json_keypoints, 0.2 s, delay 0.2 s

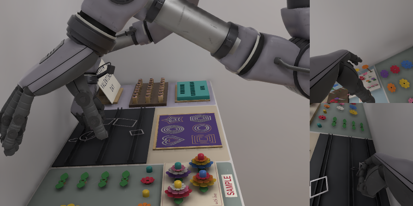R 360 -428 31, -36 -14 -92, 62 71 -34, 0, tips 16 40 109, 21 52 110, 5 44 69, -11 40 61, -27 37 55. L 394 281 283, 0 0 -100, -100 0 0, 96, tips 15 12 123, 26 -105 124, 5 -106 125, -16 -106 122, -40 -102 103. Base. Camera 315 870 500, -9 -95 -30, -99 12 -7
{"right": {"points": [403.0, -411.7, 142.2, 354.2, -435.5, 34.7, 366.5, -421.4, 27.8], "thumb": [15.5, 39.9, 108.9], "index": [21.2, 51.7, 110.3], "middle": [5.0, 43.5, 69.3], "ring": [-11.4, 40.1, 61.2], "little": [-27.1, 37.5, 55.2]}, "left": {"points": [393.8, 281.5, 402.8, 335.8, 281.4, 282.8, 451.8, 281.5, 282.8], "thumb": [15.0, 12.0, 123.1], "index": [25.9, -105.4, 124.4], "middle": [5.0, -106.2, 125.3], "ring": [-16.1, -106.4, 121.7], "little": [-39.7, -102.0, 103.2]}, "base": [0.0, 0.0, 0.000]}

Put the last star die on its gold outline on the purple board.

{"right": {"points": [385.5, -416.7, 176.2, 339.1, -441.5, 68.0, 351.3, -427.2, 61.3], "thumb": [16.4, 44.6, 106.8], "index": [21.3, 46.8, 107.4], "middle": [5.0, 43.5, 65.8], "ring": [-11.4, 41.1, 57.8], "little": [-27.1, 38.0, 53.6]}, "left": {"points": [393.8, 281.4, 402.8, 335.7, 281.3, 282.8, 451.7, 281.5, 282.8]}, "base": [0.0, -0.1, 0.000]}
